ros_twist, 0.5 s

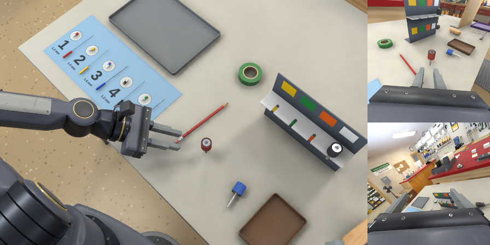R 330 -194 1170, 80 59 -7, 51 -75 -42, 110. L 379 192 814, 55 -71 -45, -79 -61 0, 24. Camera 174 -66 1623, 28 31 -91, 67 -74 -4

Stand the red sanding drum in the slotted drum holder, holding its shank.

right_twist: {linear: {x: 0.000, y: 0.000, z: 0.000}, angular: {x: 0.00, y: 0.00, z: 0.00}}
right_gripper: {position: 0.110}
left_twist: {linear: {x: 0.002, y: -0.007, z: -0.009}, angular: {x: -0.09, y: -0.08, z: -0.03}}
left_gripper: {position: 0.024}
